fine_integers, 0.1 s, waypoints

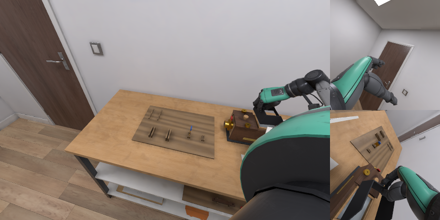R 289 -706 220, 20 -28 -94, 69 72 -7, 0, tips 15 39 124, 24 51 125, 6 53 124, -10 43 56, -22 42 51. L 380 459 682, 69 -71 -15, -69 -58 -44, 96, tips 15 12 123, 21 -106 124, 4 -106 125, -13 -107 122, -28 -104 102. Base. Head -30 41. Camera 75 -42 664, 65 -37 -66, -50 -87 0
28907,-70556,22007,10306,26365,-2807,0,1467,3857,12416,2417,5143,12538,606,5314,12409,-1011,4321,5585,-2182,4171,5129,38025,45914,68158,18016,-13067,18879,9600,1503,1197,12309,2111,-10565,12424,395,-10618,12530,-1256,-10691,12154,-2814,-10437,10222,0,0,0,-5195,7170

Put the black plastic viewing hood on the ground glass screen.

28313,-70969,20384,10278,26378,-2936,0,1583,5043,12041,2231,4626,12370,561,4918,12236,-1043,4267,5597,-2126,4126,5169,38091,45970,68140,18065,-13071,18860,9600,1502,1195,12310,2112,-10562,12425,395,-10616,12531,-1257,-10692,12153,-2814,-10435,10223,1,3,0,-5171,7148
